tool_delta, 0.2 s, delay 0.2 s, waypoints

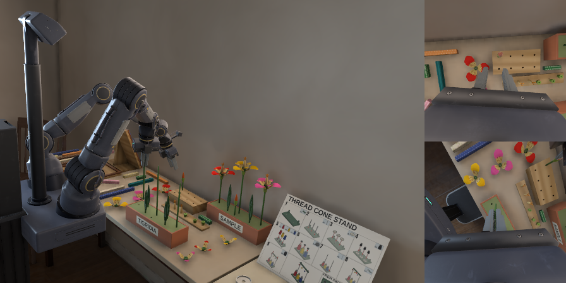R -254 652 1657, -8 98 20, 92 0 39, 4. L -137 740 1872, 31 93 21, 57 0 -82, 32. Base. Camera 925, 2 30 95, 100 -8 0

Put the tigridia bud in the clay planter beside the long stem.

R498490503500500499496 L515513525499505502500 B500501500
